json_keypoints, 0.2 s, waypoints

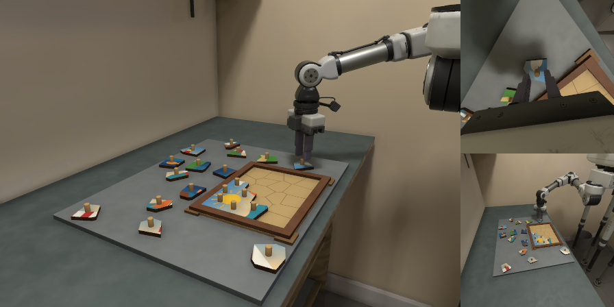R 566 -221 56, 0 0 -100, -82 58 0, 28. Base. Camera 294 650 390, 48 -81 -35, -86 -50 -1
{"arm": {"points": [565.5, -221.4, 175.7, 585.3, -235.0, 55.7, 546.0, -207.2, 55.7]}, "base": [0.0, 0.0, 0.000]}

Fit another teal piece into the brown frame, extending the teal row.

{"arm": {"points": [565.3, -221.4, 161.7, 585.2, -235.2, 41.7, 546.1, -207.1, 41.7]}, "base": [0.0, 0.1, 0.000]}
